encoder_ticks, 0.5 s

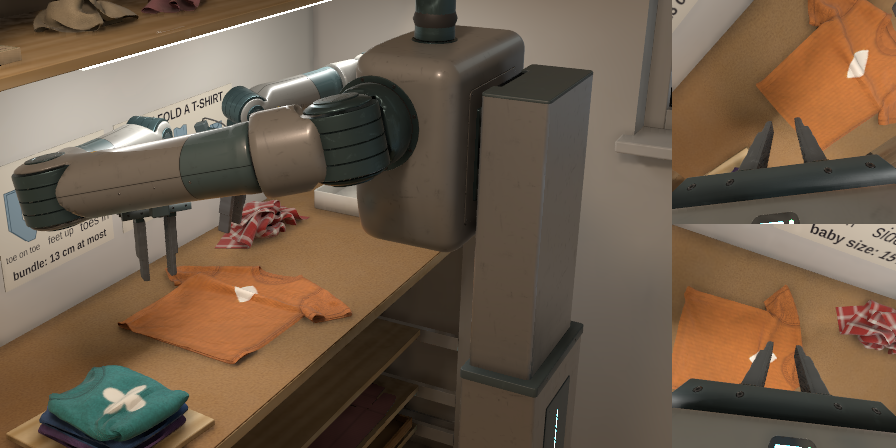R joints 74 41 -87 112 -115 85 64, 596 -190 141, 20 -1 -98, 14 -99 4, 40. L joints 77 26 -89 104 -103 88 46, 567 77 143, 1 0 -100, -53 -85 0, 40. Torso joints 797. Base. Camera -540 1322 892, 47 -80 -37, -87 -50 -1
2887,2512,1062,3325,737,3013,2772,40,2922,2347,1034,3231,874,3046,2569,40,797,0,0,2048

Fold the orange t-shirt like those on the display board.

2843,2578,1092,3491,762,3056,3043,40,2931,2367,997,3403,845,3054,2447,40,798,0,0,2048
